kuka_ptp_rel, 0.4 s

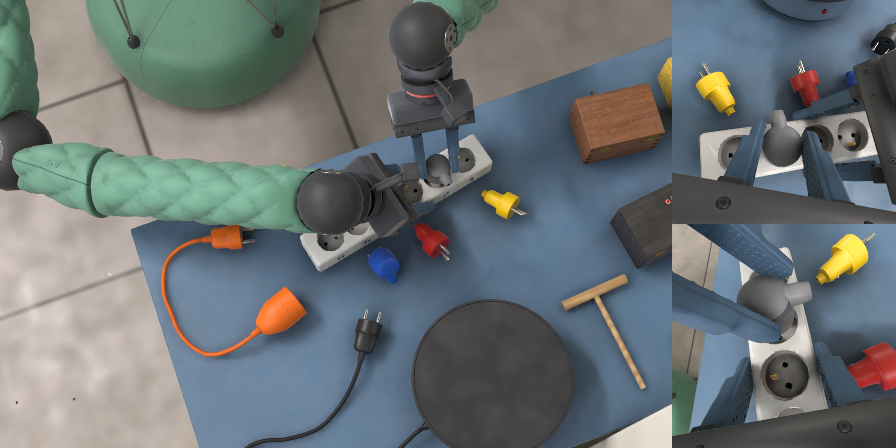R joints 70 19 -64 83 -87 75 -42, 854 130 835, -8 63 -77, 99 14 0, 55. L joints 52 33 -37 111 -139 96 34, 850 168 886, 59 -13 -80, -21 -98 0, 35. Torso joints 498. Camera 1304 -104 2395, -28 7 -96, 39 92 -5

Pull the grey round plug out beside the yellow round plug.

R: PTP_REL {A1 0.11, A2 0.03, A3 0.06, A4 0.01, A5 0.09, A6 0.10, A7 0.04}
R: GRIP(44.6)
L: PTP_REL {A1 2.61, A2 -0.40, A3 0.56, A4 -0.24, A5 1.64, A6 2.30, A7 0.07}
L: GRIP(24.7)
